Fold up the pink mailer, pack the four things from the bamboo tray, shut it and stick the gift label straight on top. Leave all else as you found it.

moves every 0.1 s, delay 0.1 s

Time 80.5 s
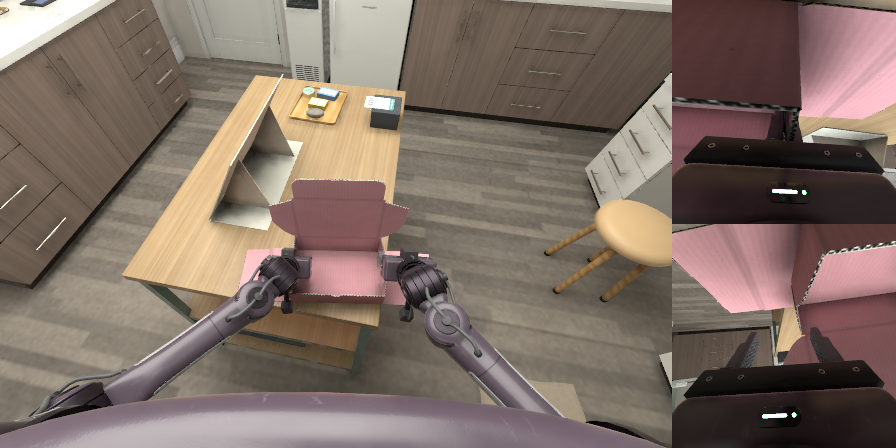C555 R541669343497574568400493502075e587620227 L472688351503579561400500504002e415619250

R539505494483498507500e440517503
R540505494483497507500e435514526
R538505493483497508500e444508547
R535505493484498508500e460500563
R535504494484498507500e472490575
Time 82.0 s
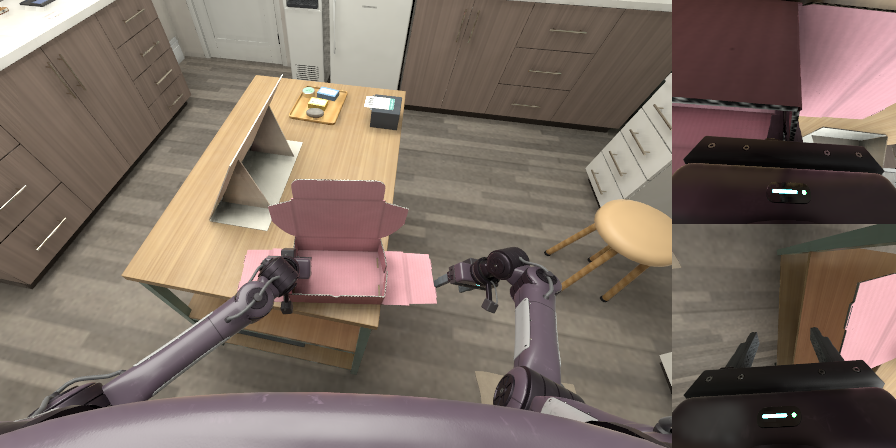C555 R581704336469594515405469504075e569622254 L472688350503579561400500504002e415619249

hold
R500500500
R498500501
R489499502
R480498504500499500500
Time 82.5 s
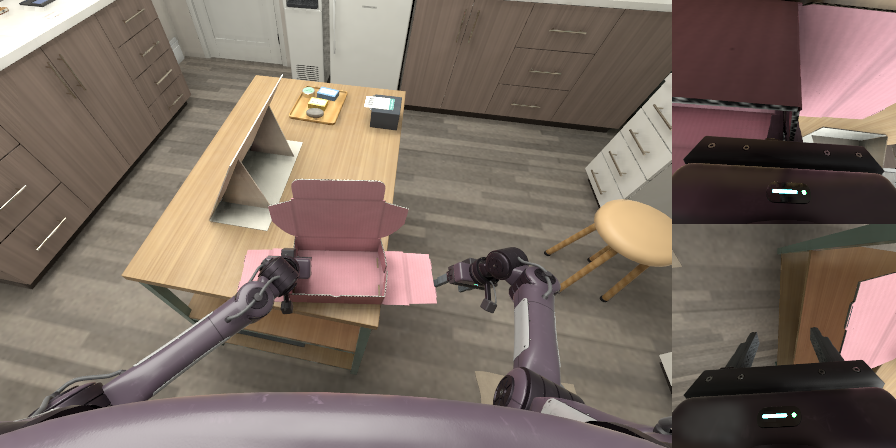C555 R580704337470594515405469504075e569622254 L472688350503579561400500504002e415619250

R484491502
R492483501
R492481500500500501500
R489482499500500502500
R485485500500500502500
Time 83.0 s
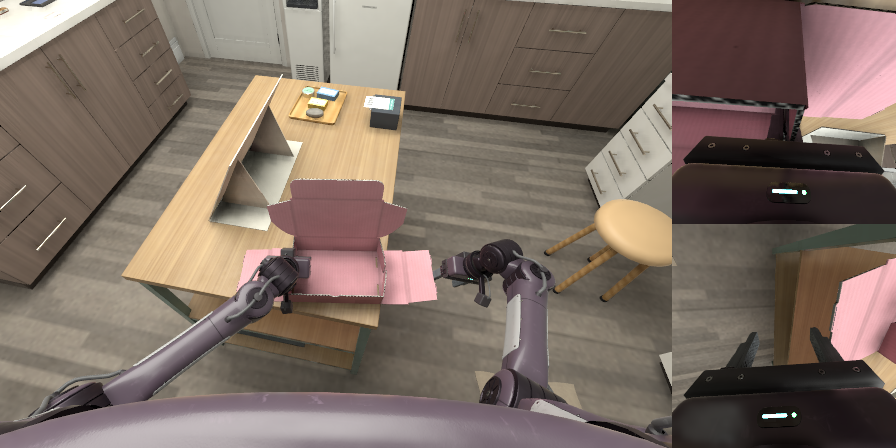C555 R575698338469594515405468503074e564623254 L471688350502579561400500503002e415619250

R480490500500500502500
R478495500
R478499500
R479501500501500500500
R482500500502501499500
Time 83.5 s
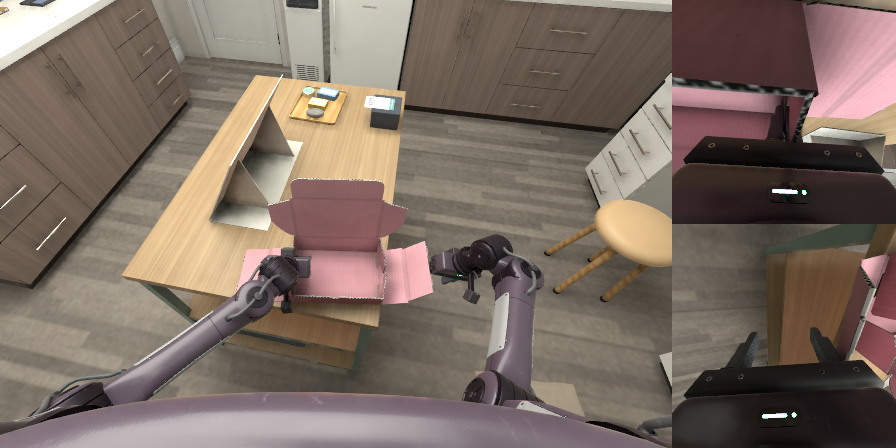C555 R565694338466593515406465503074e558624253 L472688350502579561400500503002e415619250

R485495500503501496500
R488489500504501493500
R490482501505501491500
R490476502507501490500 L500504498
R488472504508501489500
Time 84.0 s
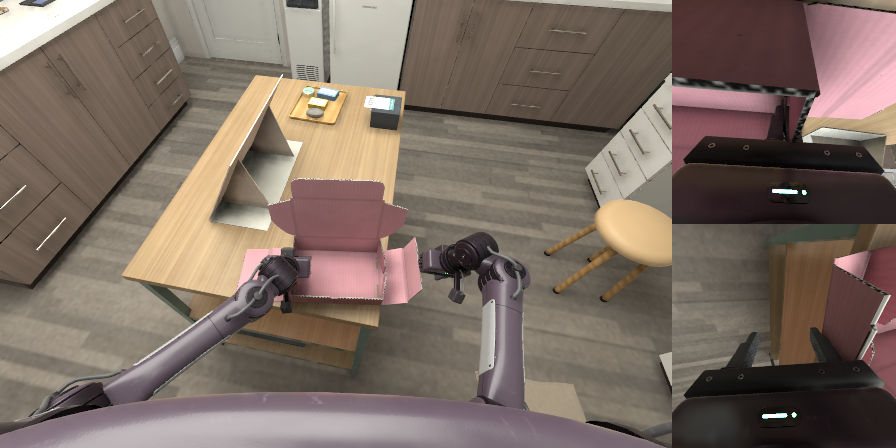C555 R559688339476595522403475504073e555625246 L472688350502579561400500504002e415619250

R485469505508501489500
R481468506508501489500
R479469507508501491497
R475476507508501497500
R472484507509501503492
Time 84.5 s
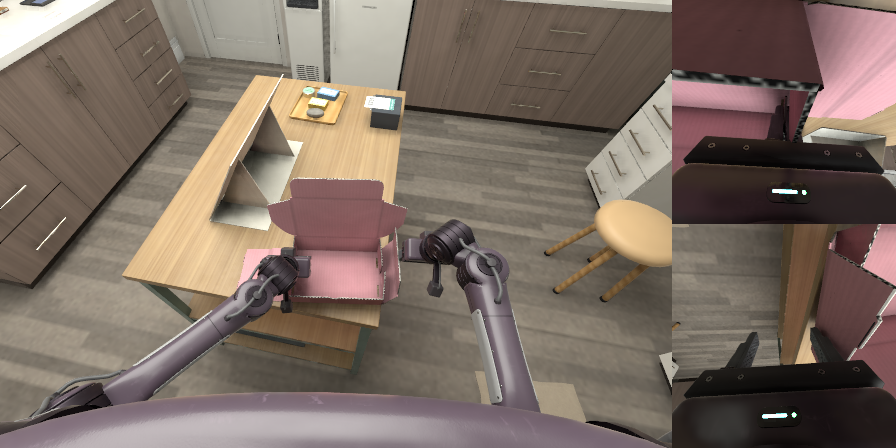C555 R550672343494593535400492504074e563626236 L472688350503580561400501504002e415619250

R470492508510501509500
R470499507509501514493
R474505506508501517500
R479508506508502518495e484502492
R480508505506502517500e485501496
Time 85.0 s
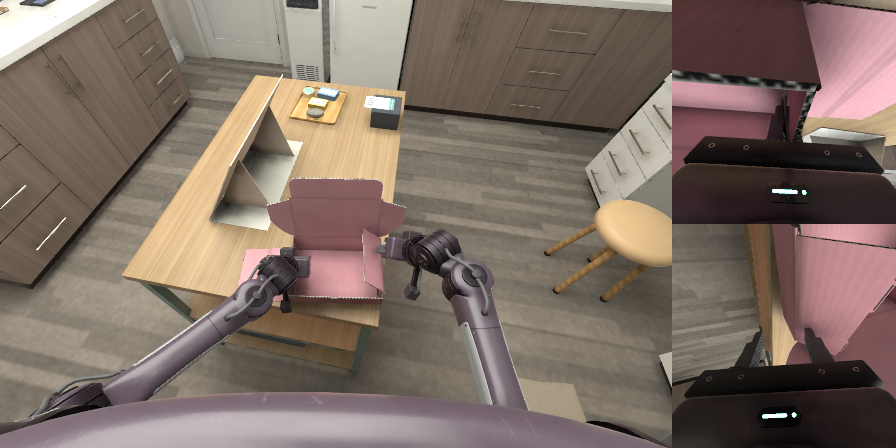C555 R535670347476583550405470504053e561626232 L471688351502580561400500503002e415619250

R482508502504501516500
R484507501503500512500
R488507500502500505500
R493505499501500496500
R496505499499500488500
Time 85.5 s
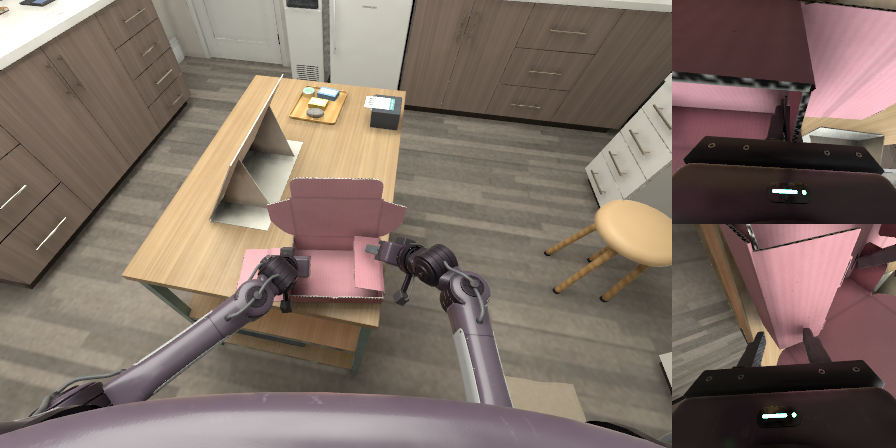C555 R528673348462573557412452503054e555626230 L471687351502579561400500503002e415619250

R497506499499500483500
R497506499499500481495
R498508498498500481500
R500510498498500481491
R502511498498500481500
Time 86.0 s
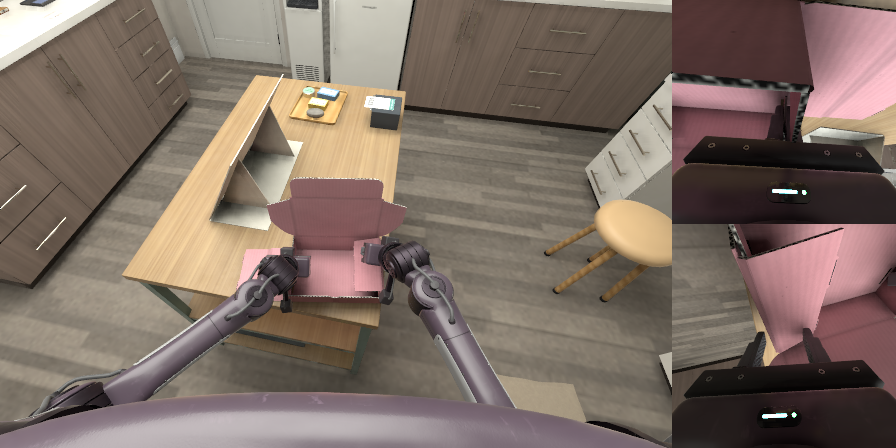C555 R526675349486582556402481504047e564626232 L471687351502579561400500503002e415619250

R504512498499499483495
R505513498499500490500
R505515498499500496492
R506516497498500498493
R507520497498500499490
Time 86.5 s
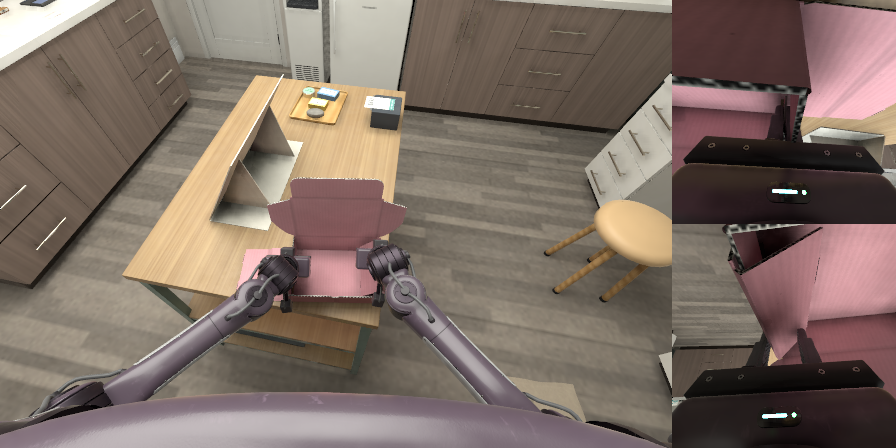C555 R527679349501583556400499503037e573624242 L472688351502579561400500504002e416619251

R509523497498500499490
R511525497497500498490
R513524497496500497490
R515521496496501498500
R514517497496501501490
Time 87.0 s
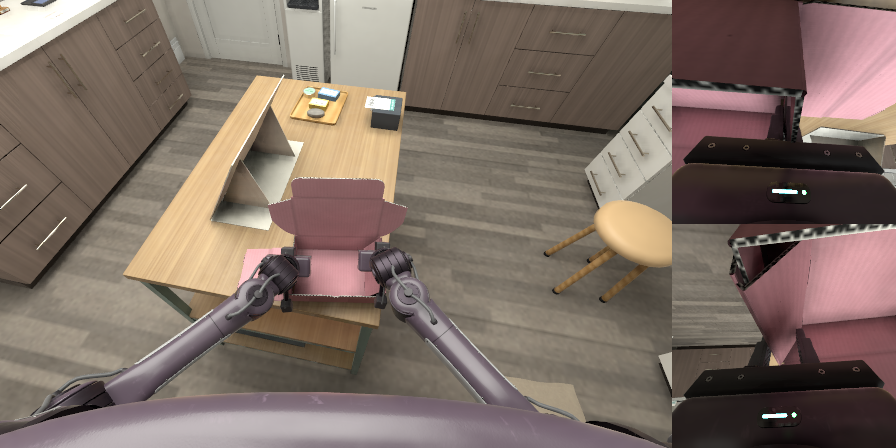C555 R528681349499582558400497503033e573624241 L472688351503579561400500504002e417619251

R515515496496501504490
R515513496497501504490
R513510496497501503490
R511509497497501501500
R509508497497501498500
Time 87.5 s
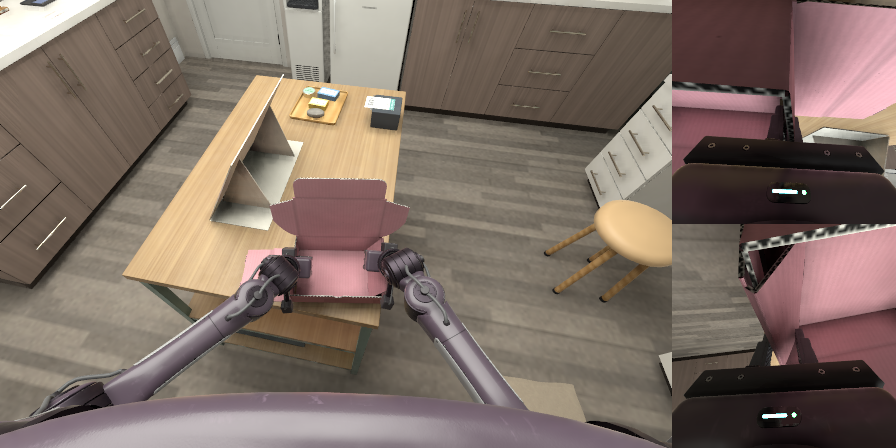C555 R530682349491582557401487502031e570625236 L473687351504579561400500506002e416619250

R508508497498501494500
R507508497498501490490
R507509497497501491490
R506510497498501493490
R506510497498501495490
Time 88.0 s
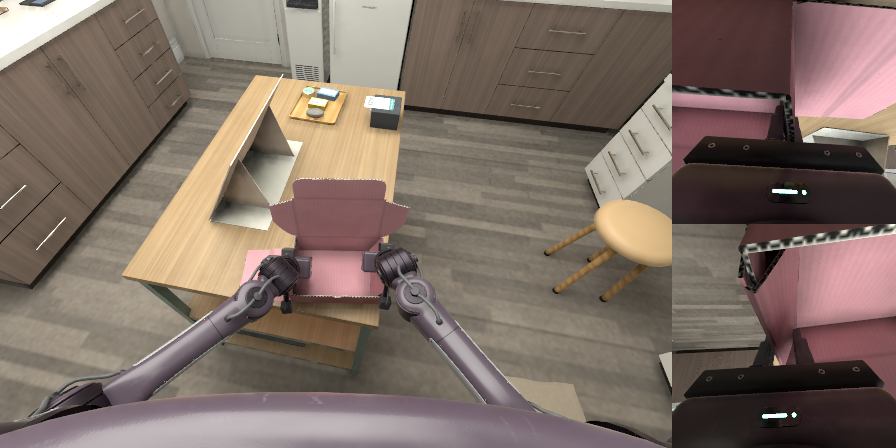C555 R530682349499583556400497503024e572625239 L473687350504579561400500505002e415619250

R505510497498501497490
R505510497498501498490
R504509497498501498490
R503509497498501498490
R503509497498500498491
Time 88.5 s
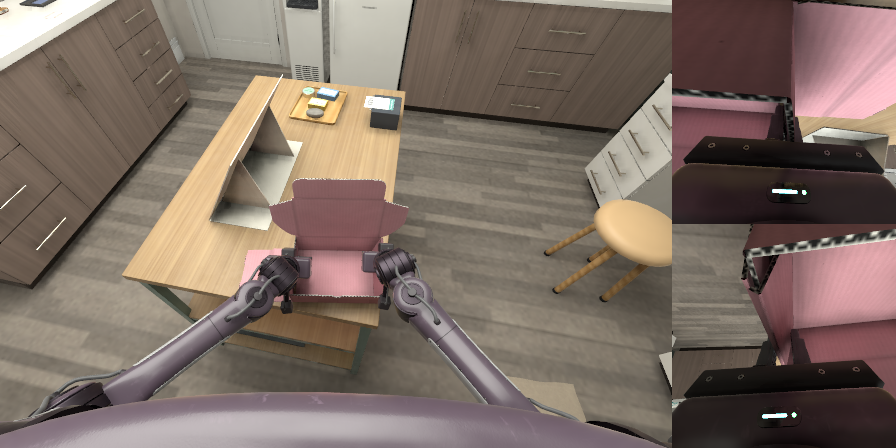C555 R530682349501583556400498503018e573624240 L472688351503579561400500505002e415619250

R502509497498500498491
R502508497498500498491
R501508497498500498492
R501508497498501498493
R501507497498500498493
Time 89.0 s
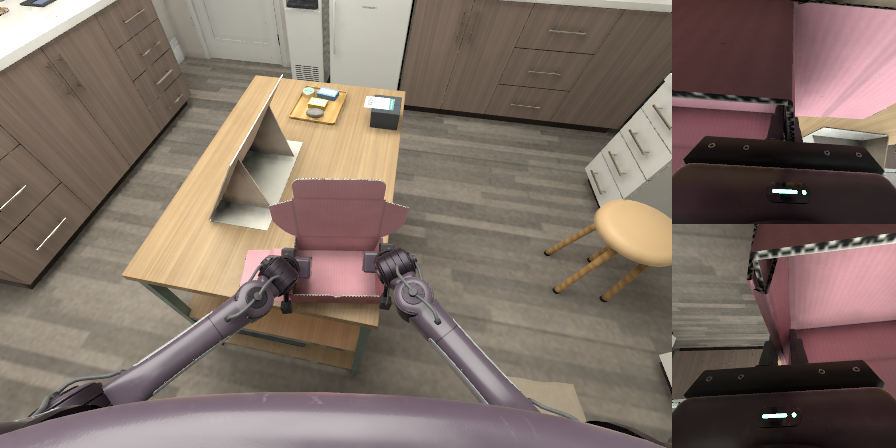C555 R531683349501583556400499503014e573624240 L472687350503579561400500505002e415619250

hold
R500507497
R499507497499500499494
R499506497499500499495
R498506497
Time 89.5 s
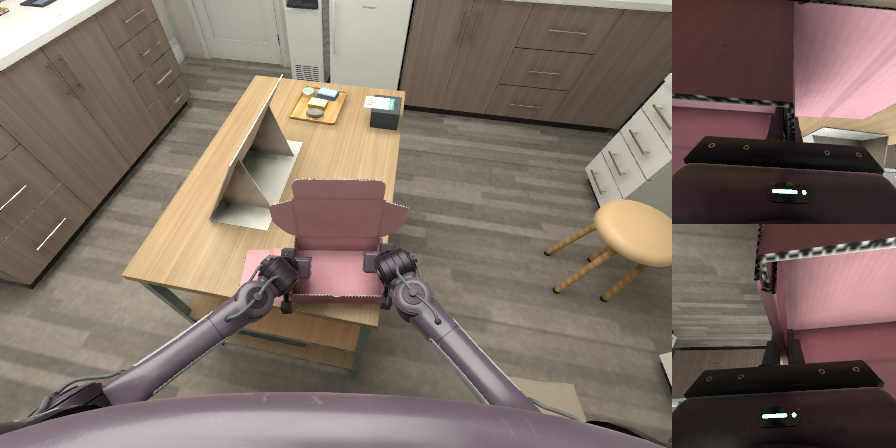C555 R531683349501583556400499503009e573624240 L472688350503579561400500505002e415619250

hold
hold
R498511497498501500507
R498515497
R498519497
R498524497
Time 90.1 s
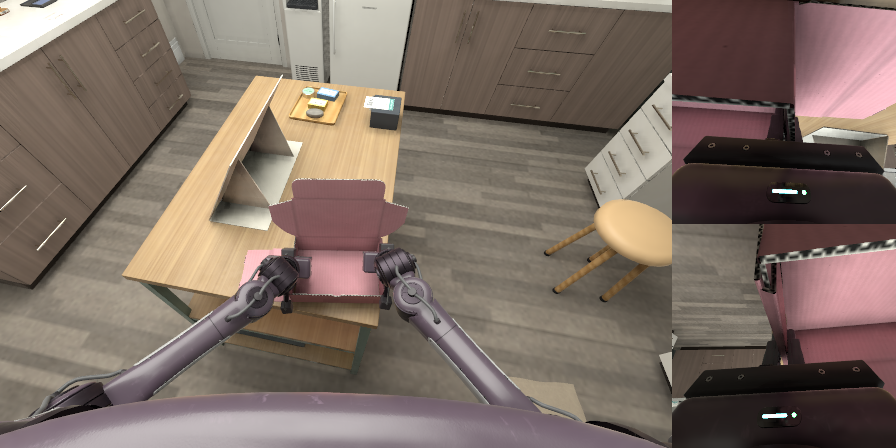C555 R531683349502583556400500503009e573624241 L472688351503579561400500505002e415619251

R499522497498500500507
R499521497
R500521497
R500523497
R500523497
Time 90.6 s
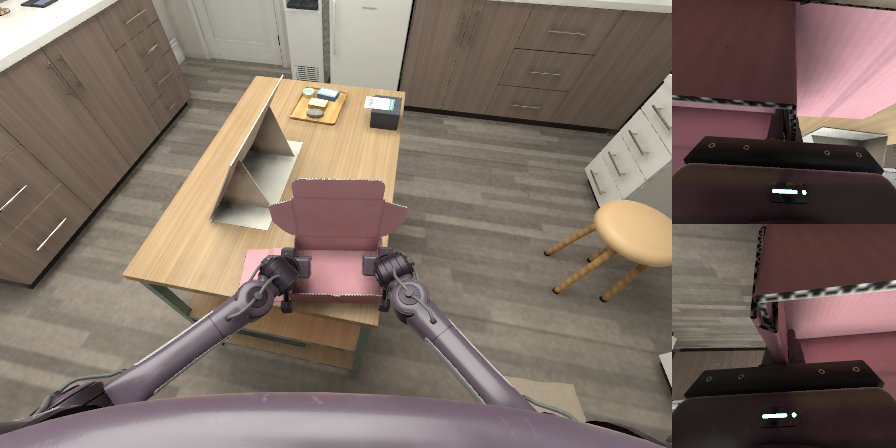C555 R531688349501583555400500503009e572625242 L472688351503579561400500505002e415619251

hold
R500521498
hold
hold
R500520498501500499500
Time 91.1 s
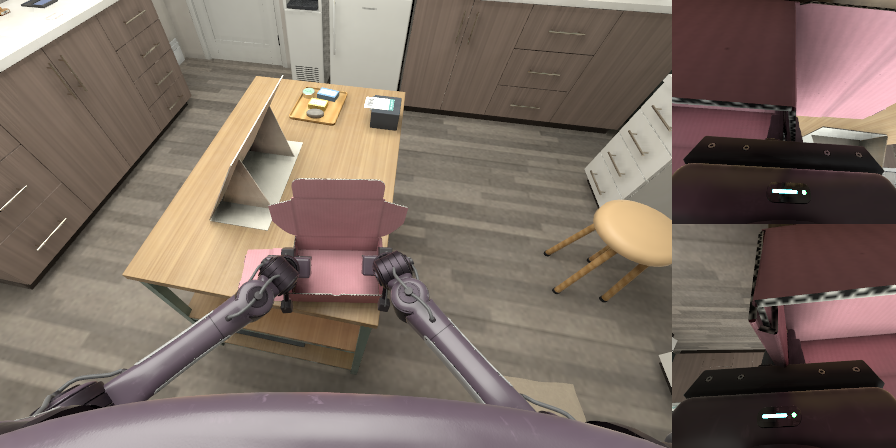C555 R531689349501584554400500503009e571625242 L472688352503579562400500505002e415619251

hold
hold
hold
hold
hold
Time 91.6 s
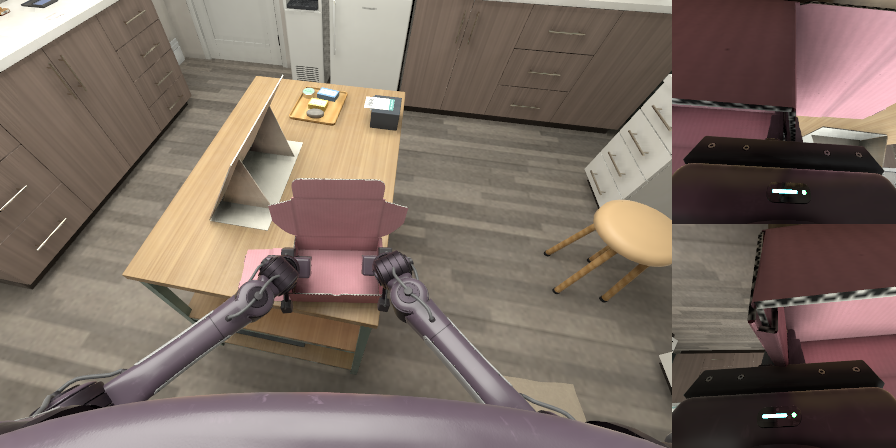C555 R531689349502584554400500504009e571625242 L472688351503579562400500505002e415619251

hold
hold
hold
hold
hold
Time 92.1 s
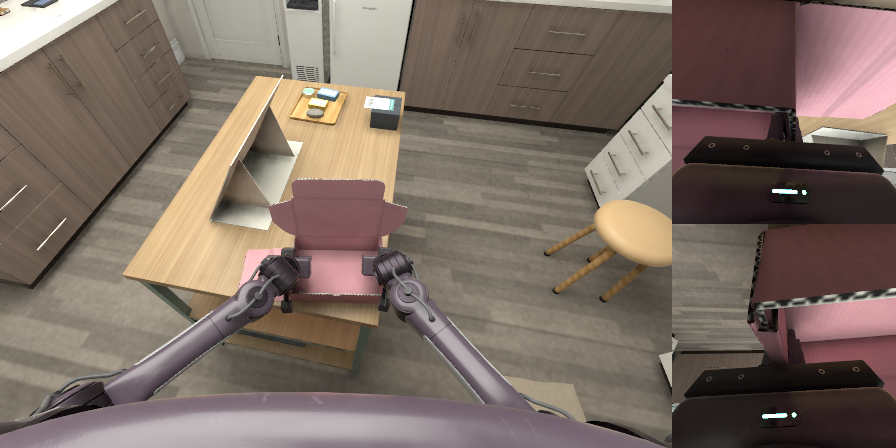C555 R531689349502585553400500504009e571625242 L472688351503579562400500505002e415619251

hold
hold
R500513499502500500490
R500508499 L500503500
R500503500
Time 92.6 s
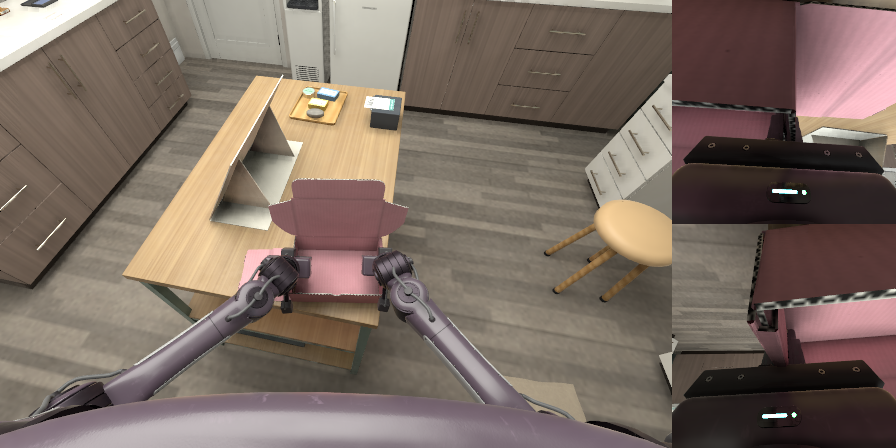C555 R531689349502585553400500504009e571625242 L472688351503579562400500505002e415619251

R500499500
R500498500
L499502499
hold
hold
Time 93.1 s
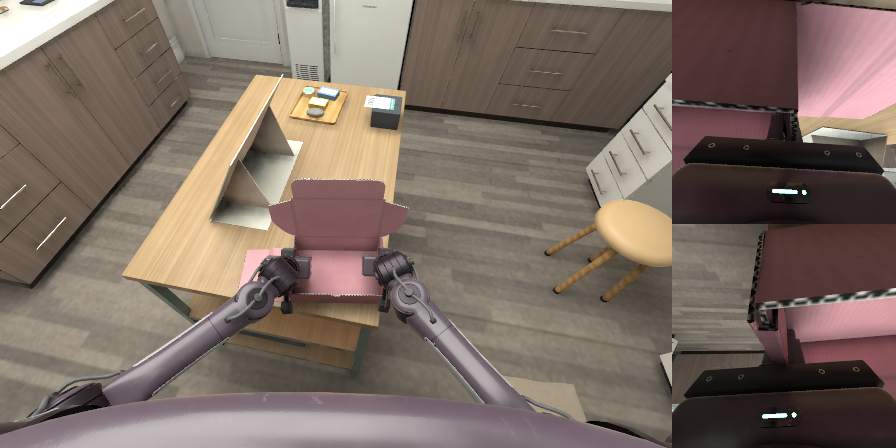C555 R531689348502585553400500504009e571625240 L472687350503579562400500504002e415619249

hold
hold
hold
R500499500
hold
R499498500
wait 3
B500498503
B501491510
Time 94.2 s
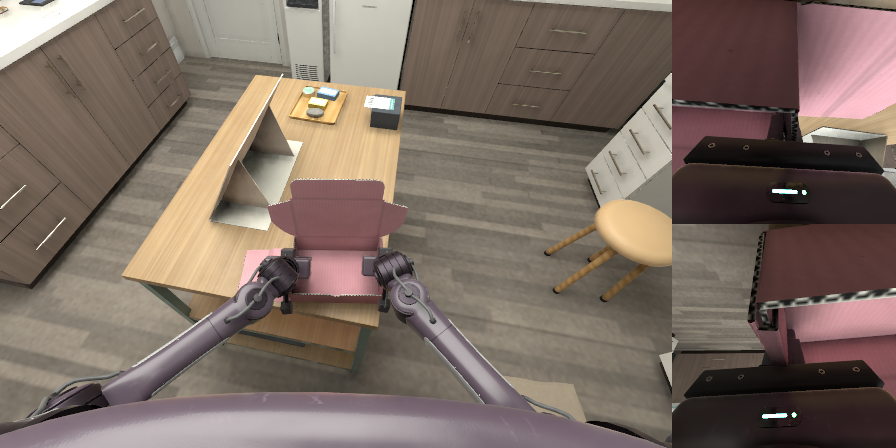C555 R531688348502585553400500503009e571624240 L472687350503579562400501504002e415619249

B501481520
B502471530
B503463539
B504455547
B505448554
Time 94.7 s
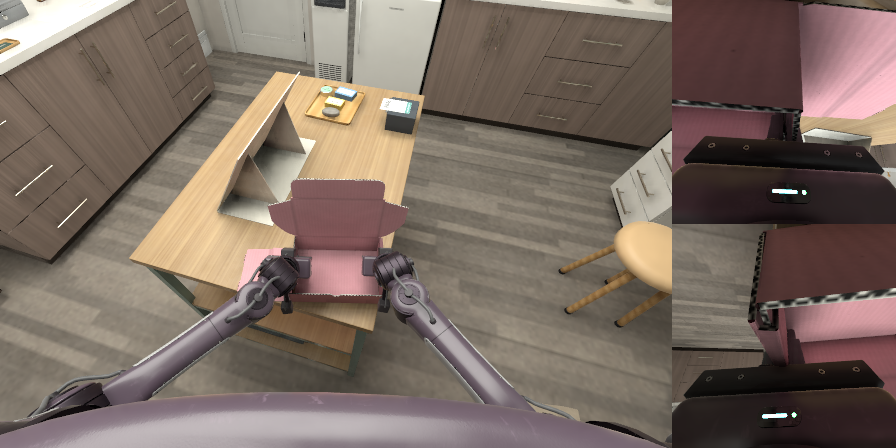C555 R532688348502585553400500504009e570625239 L473687350503578562400501504002e414619251

B506443560
B506440564
B507438565
B507438566
B507439565
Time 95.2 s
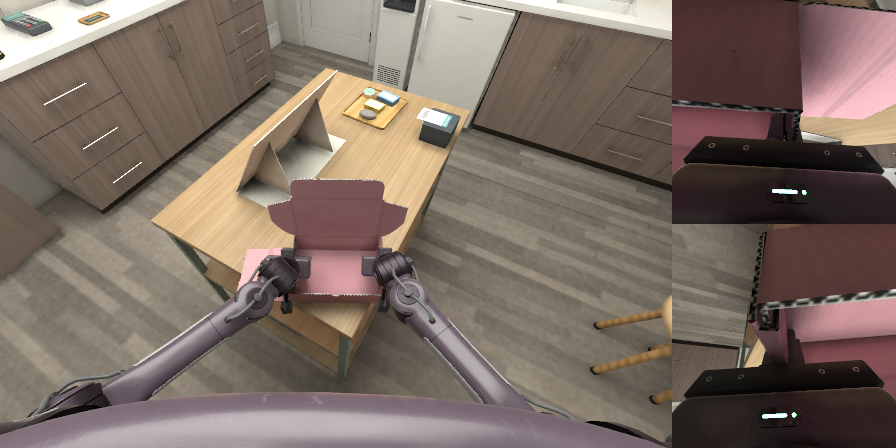C555 R531688348502585553400500504009e569625239 L472687351503578562400501504002e412619252

L500503498 B506442562
B505446557
B505452551
B504459544
B503467536
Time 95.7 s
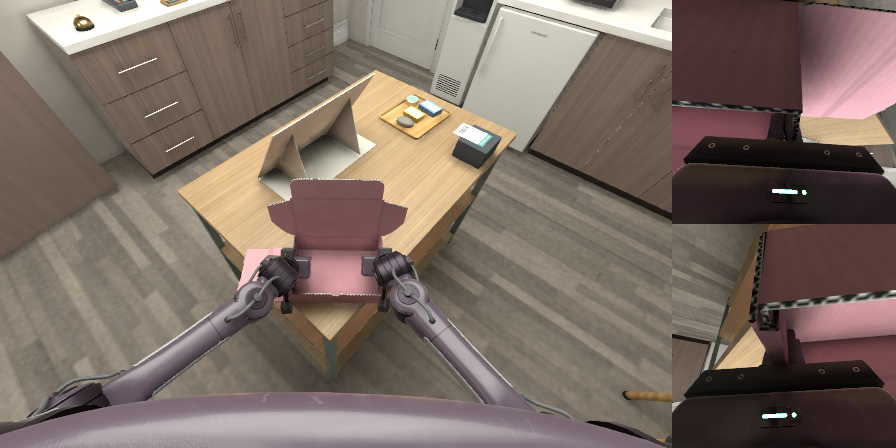C555 R530688348502585553400500504009e569625239 L472687350503578562400500504002e412619251

B502475526
B501485515
hold
hold
hold
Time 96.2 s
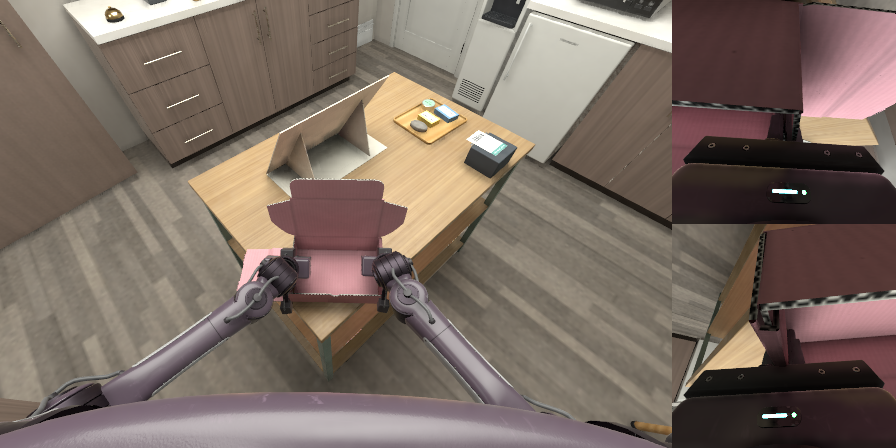C555 R530688348502585553400500503009e571624240 L471687350503578562400500504002e414619249

R499499499
hold
hold
hold
R500499499500500500500 L500499499500500500500
hold
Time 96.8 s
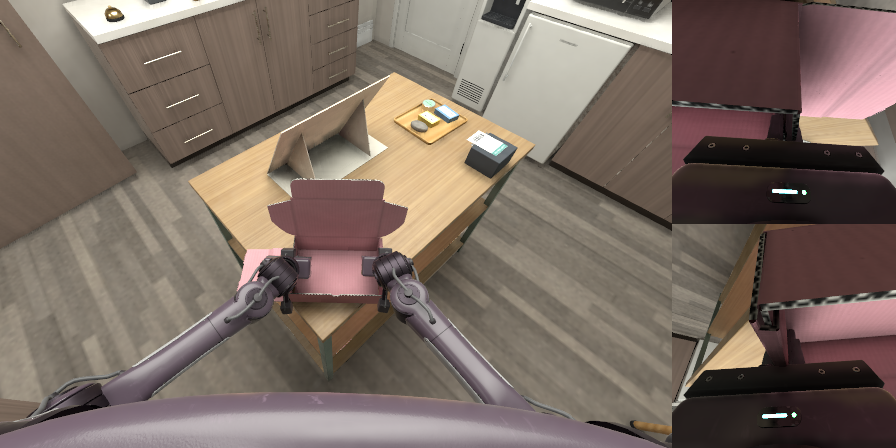C555 R531688348502585553400500504009e571625240 L472687350503579562400501504002e415619249

hold
hold
R500505499 L500499499500500500530
R500510499 L500496498500500500540
R501509499 L501479494500500500540
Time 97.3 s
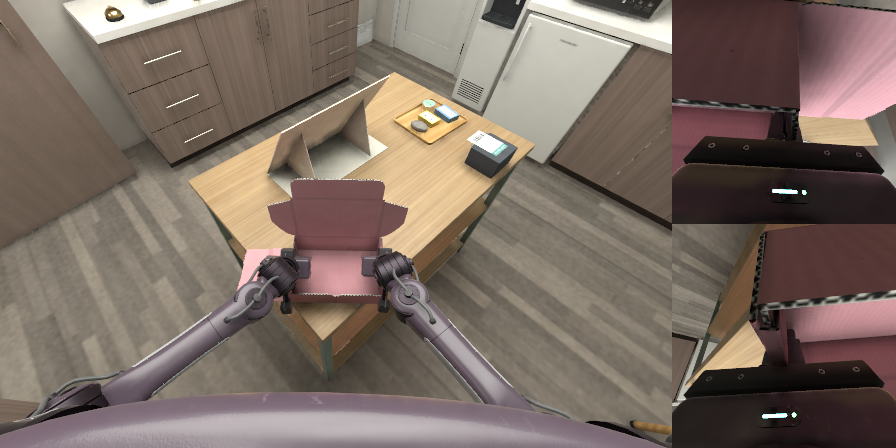C555 R531689348502585553400500503009e571625240 L472687350503579562400500504002e415619249

L500462490500500499540
L490459488497500498540
L481465490494501496540
L471480495491501495530
L462496498489501494500
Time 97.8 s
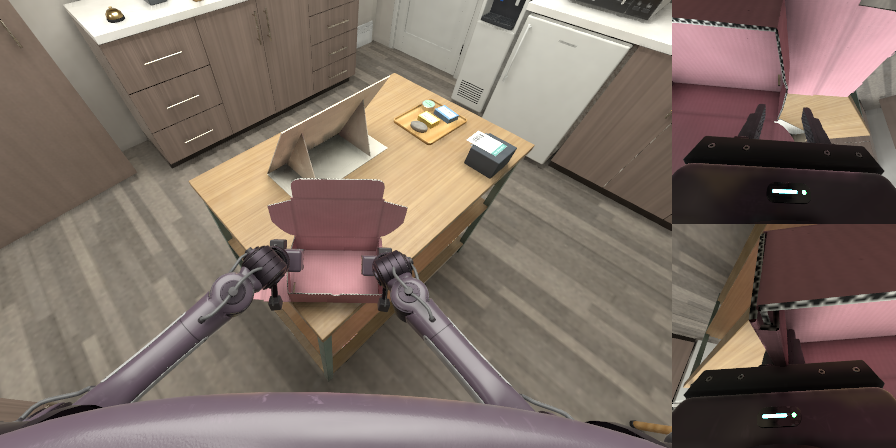C555 R531689349501585553400500503009e571625241 L468670346506581558400503505059e411618242

L457504498487502494500e535514494
L455506497486502493500e535511513
L455505498485502493500e529506531
L455505498485502492500e515499544
L461504499487502493500e487490543
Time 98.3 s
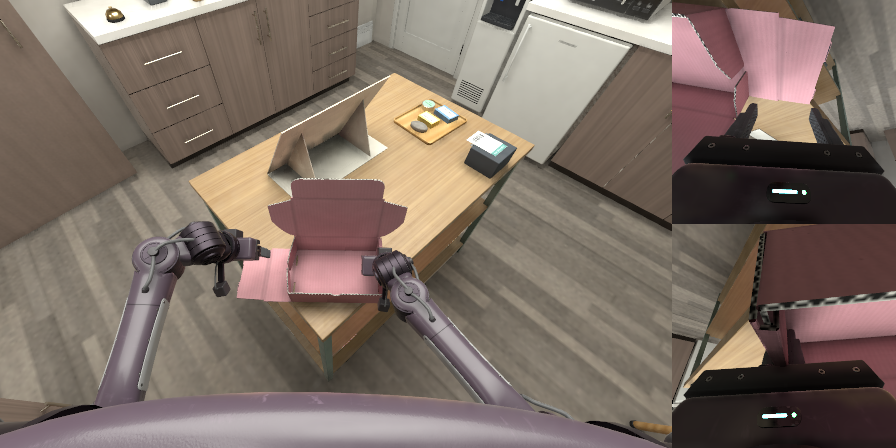C555 R531689349501585553400500503009e571625241 L444671345518591537402517506075e427624243

L469504499489502494500e453478532
L471504499490501495500e440470523
L472510497491500496500e450469519
L477524498492501497500e467475516
L484537499494501497500e483483514
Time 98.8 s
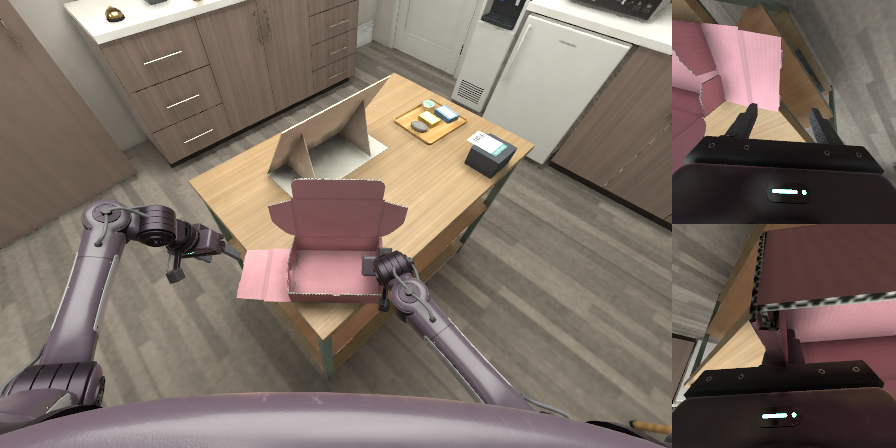C555 R531689348502585553400500503009e572625241 L427674344529594518404529504075e407613258

L492544499
L498546500
L501548500
L502540500
L502521499
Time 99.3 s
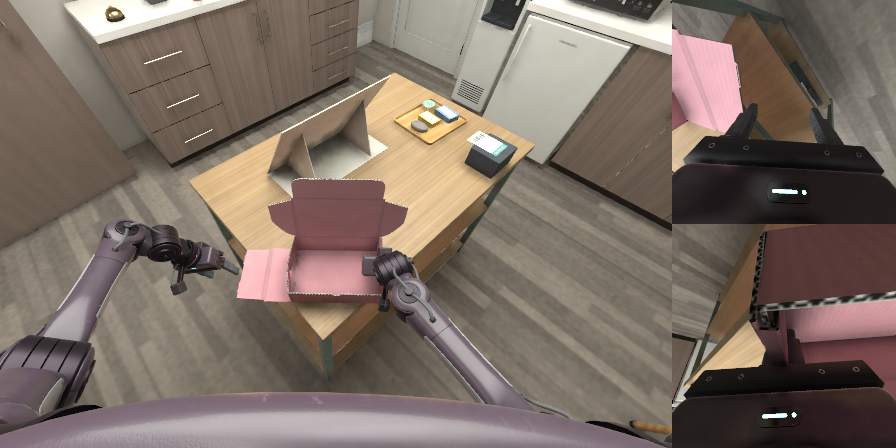C555 R531689348502585553400500503009e571625241 L422698344532594512405532503075e406609265

hold
hold
hold
hold
L510500498500499501500
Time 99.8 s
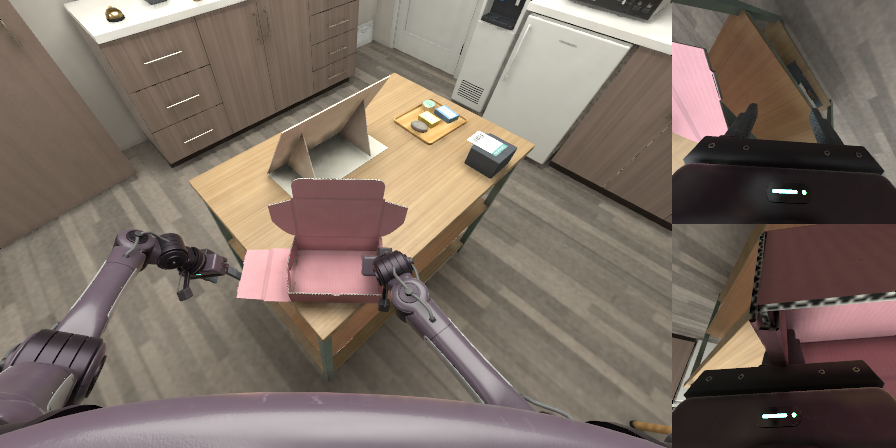C555 R531689348502585553400500503009e571625241 L422704344531594513405531503075e408610266

L519498497
L516491497
L508483499
L509481499500500498500
L512482499500500497500
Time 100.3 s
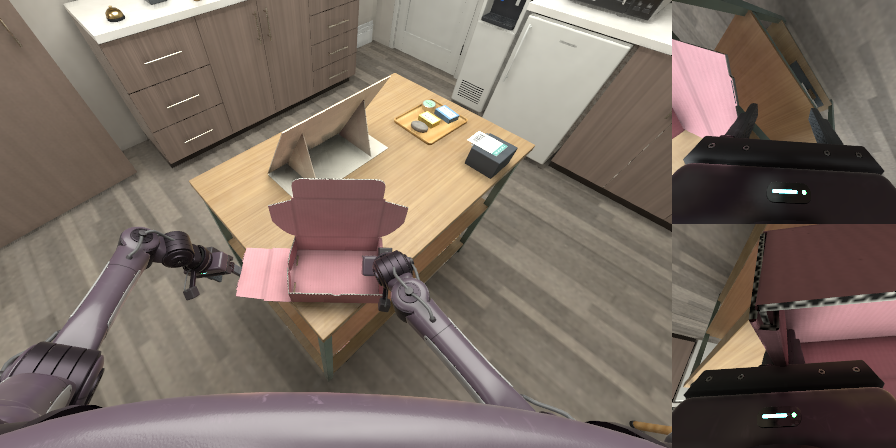C555 R531689348502585553400500503009e572625241 L427699343531594513405531502074e408611263

L516485499
L520489499500500498500
L522495500
L522500500
L522501499501500500500
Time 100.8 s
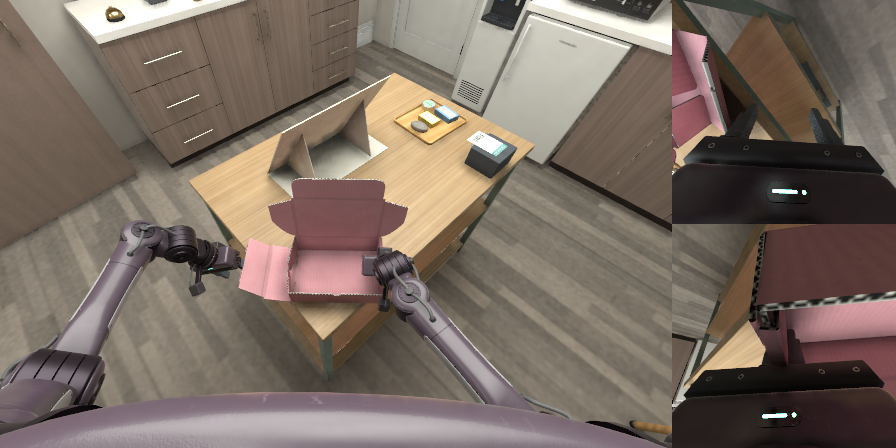C555 R531689348502585553400500503009e571625241 L435693343534593513406535502075e408612261

L519500499502500501500
L515495500503499504500
L513490500504499506500
L511482501506499508500
L511476502507499510500
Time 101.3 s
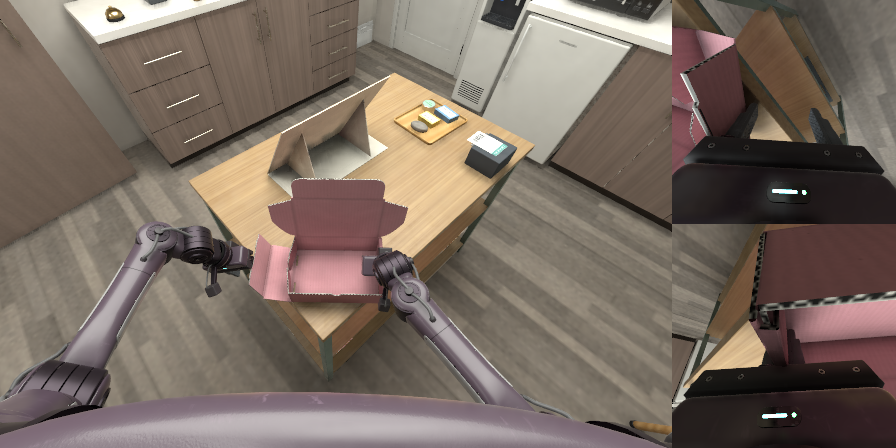C555 R531689348502585553400500503009e571625241 L442690343529594518404529502074e410615257

L514473502508499511500
L516471504508499511500
L520469505508499510500
L522469507509499509497
L526475507509500504500
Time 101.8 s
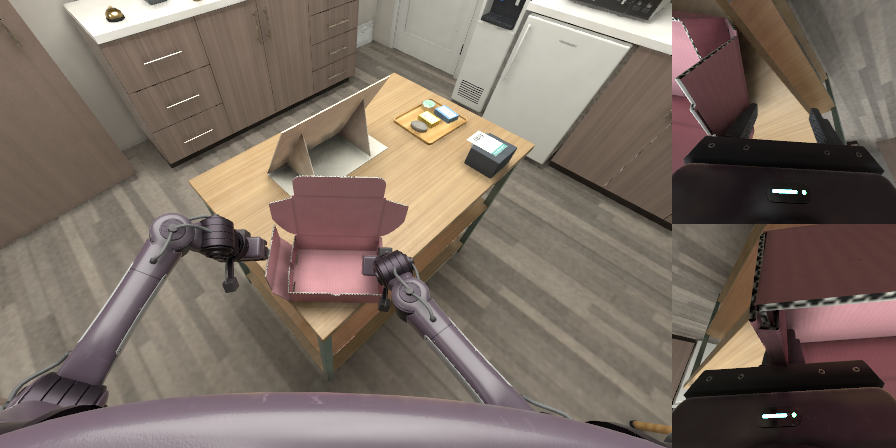C555 R531689348501585553400499503009e571625241 L450674345510594532401510502075e410616253

L529484507509500497491
L531493506509499490500
L531499506509498486484
L527505505508498483500
L522507505507498482496
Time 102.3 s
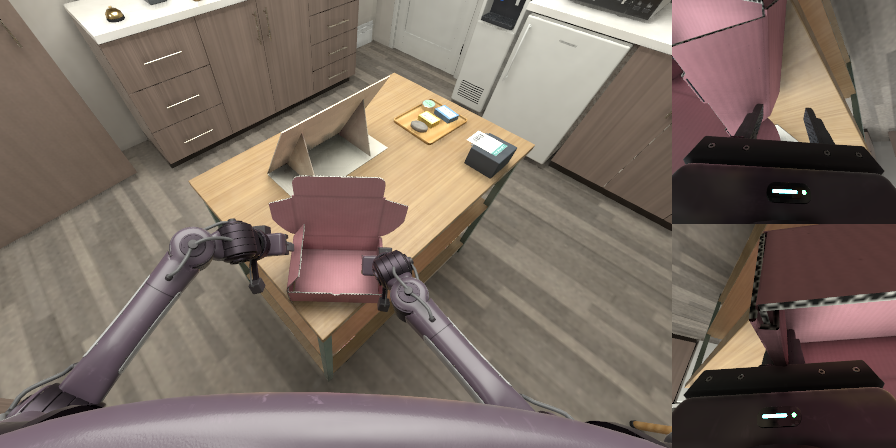C555 R531689348502585553400500504009e571625241 L466669348521586547403523502058e410617250

L520508504505499482500
L519508502503499484500
L516507500502499489500
L512506499501500494500
L508506499501500503500
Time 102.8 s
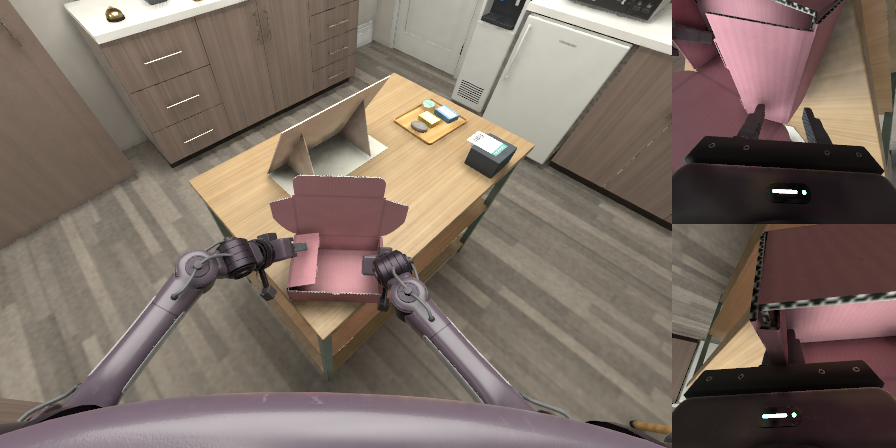C555 R531689349502585552400500504009e571625241 L474673350542573553412548502054e412619244

L505505499500500512497
L504505500500500517500
L503505500500500519495
L501506499500500519500
L500507500500500519500
